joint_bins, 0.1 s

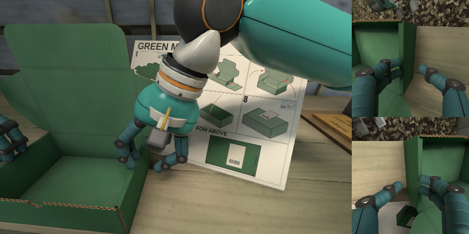R joints 53 42 -51 121 59 -83 11, 380 -45 863, 16 33 -93, 38 85 37, 30, tips 0 -24 145, 12 24 147, -12 23 147. L joints 56 46 -35 80 82 -96 -81, 494 209 864, -14 -32 -94, 40 85 -34, 31, tips 0 24 146, 12 -24 146, -12 -24 146. Torso joints 480. Base. Head -20 30. Camera 191 -31 1060, 81 -30 -50, -34 -94 0

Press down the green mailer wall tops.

128 128 128 128 128 128 128 57 128 128 128 128 127 128 128 128 128 128 128 128 129 128 128 128 60 128 128 128 128 128 128 128 128 128 128 128 128 128 128 128
